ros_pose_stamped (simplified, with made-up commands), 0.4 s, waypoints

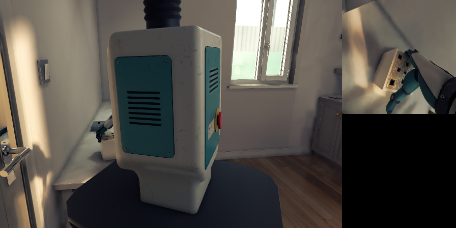R 468 -523 852, -7 -29 -95, 85 48 -21, 96, tips 15 -36 106, 21 127 109, 4 130 109, -12 131 104, -30 123 85. Base. Camera -157 404 1269, 33 -91 -26, -94 -35 1
pose: {position: {x: 0.4683, y: -0.5227, z: 0.8524}, orientation: {x: 0.488, y: 0.859, z: -0.146, w: 0.040}}
gripper: {position: 0.0960}
thumb: {thumb_x: 0.0152, thumb_y: -0.0364, thumb_z: 0.1061}
index: {index_x: 0.0212, index_y: 0.1275, index_z: 0.1088}
middle: {middle_x: 0.0040, middle_y: 0.1300, middle_z: 0.1088}
ring: {ring_x: -0.0121, ring_y: 0.1312, ring_z: 0.1040}
little: {little_x: -0.0305, little_y: 0.1234, little_z: 0.0854}
base: {forward: 0.0000, left: 0.0000, turn_left: 0.000}

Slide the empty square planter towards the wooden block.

pose: {position: {x: 0.4761, y: -0.5194, z: 0.8695}, orientation: {x: 0.491, y: 0.858, z: -0.148, w: 0.035}}
thumb: {thumb_x: 0.0152, thumb_y: -0.0366, thumb_z: 0.1059}
index: {index_x: 0.0212, index_y: 0.1250, index_z: 0.1101}
middle: {middle_x: 0.0033, middle_y: 0.1256, middle_z: 0.1107}
ring: {ring_x: -0.0130, ring_y: 0.1262, ring_z: 0.1071}
little: {little_x: -0.0310, little_y: 0.1247, little_z: 0.0835}
base: {forward: 0.0001, left: 0.0002, turn_left: 0.000}
